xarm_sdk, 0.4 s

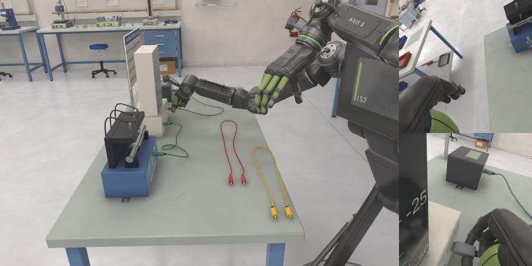R 444 -786 916, 37 -23 -90, -42 -91 6, 2, tips 14 36 105, 18 60 108, 6 45 63, -10 43 56, -22 42 51. L 425 -11 1189, 0 0 -100, -100 0 0, 96, tips 15 12 123, 21 -106 124, 4 -106 125, -13 -107 122, -28 -104 102. Base. Camera 885 579 1446, -36 -84 -41, -91 40 -3
right.set_servo_cartesian([444.2, -786.0, 916.2, 175.9, -25.7, -22.9])
right.set_gripper_position(16)
right.move_thumb(14.4, 35.5, 105.4)
right.move_index(18.0, 60.2, 108.3)
right.move_middle(6.3, 44.5, 63.1)
right.move_ring(-10.3, 42.7, 56.2)
right.move_little(-21.9, 42.1, 51.0)
left.set_servo_cartesian([425.1, -11.3, 1188.6, 179.9, 0.1, -90.0])
left.set_gripper_position(850)
left.move_thumb(15.0, 12.0, 123.1)
left.move_index(21.1, -105.6, 124.2)
left.move_middle(4.0, -106.2, 125.3)
left.move_ring(-12.6, -106.9, 121.5)
left.move_little(-28.1, -104.4, 102.2)
base.move(0.0, 0.0, 0.0)

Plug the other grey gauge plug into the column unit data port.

right.set_servo_cartesian([454.1, -786.2, 917.4, 176.6, -27.9, -24.7])
right.set_gripper_position(0)
right.move_thumb(21.5, 62.4, 84.4)
right.move_index(25.0, 31.2, 84.3)
right.move_ring(-10.4, 43.0, 56.1)
right.move_little(-21.5, 42.1, 50.9)
left.set_servo_cartesian([426.0, -11.3, 1188.2, 179.9, 0.1, -89.9])
base.move(0.1, 0.1, 0.0)
